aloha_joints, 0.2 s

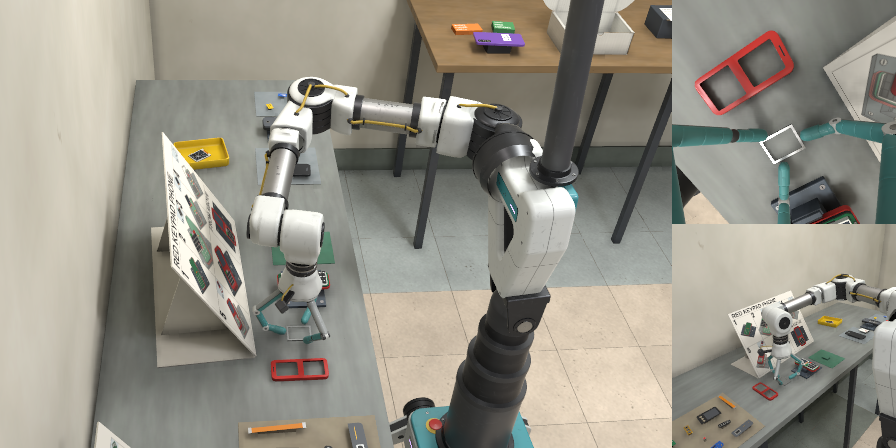R joints 95 25 -99 100 -91 81 -42, 469 12 -15, 0 0 -100, 45 -89 0, 48, tips 0 -30 167, 26 15 168, -26 15 168. Torso joints 294. Camera 666 1150 1266, -17 -75 -64, -98 16 7
[1.666, 0.433, -1.728, 1.738, -1.583, 1.420, -0.734, 0.27, 0.000, -0.030, 0.167, 0.026, 0.015, 0.168, -0.026, 0.015, 0.168, 0.294]

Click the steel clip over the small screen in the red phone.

[1.655, 0.433, -1.735, 1.735, -1.596, 1.410, -0.735, 0.27, 0.000, -0.030, 0.168, 0.026, 0.015, 0.167, -0.026, 0.015, 0.168, 0.294]
